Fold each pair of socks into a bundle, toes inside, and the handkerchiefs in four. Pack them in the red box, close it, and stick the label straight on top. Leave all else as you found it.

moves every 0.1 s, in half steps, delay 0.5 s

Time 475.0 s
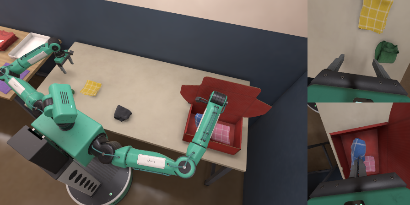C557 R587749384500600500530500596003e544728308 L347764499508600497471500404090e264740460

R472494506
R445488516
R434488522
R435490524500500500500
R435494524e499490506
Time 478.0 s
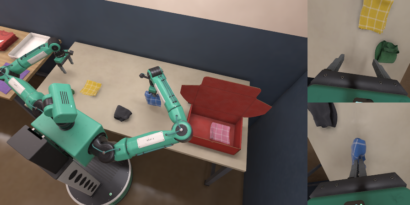C557 R509760435500600500530500596003e542716349 L347764500508600497471500404090e264740460

R498532534
R500530523
R499526508
R498522497
R499520488
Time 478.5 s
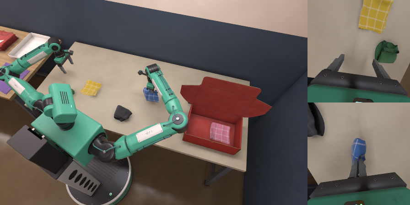C557 R506770449500600500530500596003e539718363 L347764499509600497471500404090e264740460

R498518487
R496516485506500498500e506502485
R497516482510500497500
R495514476512500496500
R494512475512500496500
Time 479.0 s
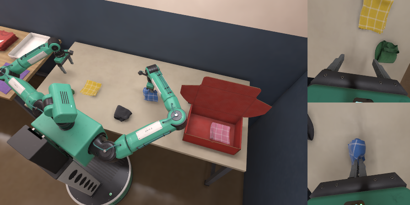C557 R505778455500600500530500596003e538722368 L347764500509600497471500404090e264740460

R492512473512500496500
R492514473510500497500
R494514472513500498500
R494514475516500495500
R494514475516500495500
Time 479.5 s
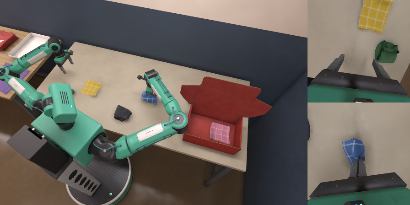C557 R504783451502600506529494595003e541724363 L347764499509600497471500404090e264740460

R494512475516500495500
R495512476516500495500
R493514478516500495500e508508467
R496514478516502495500e504508472
R494510479516502495500e506510471
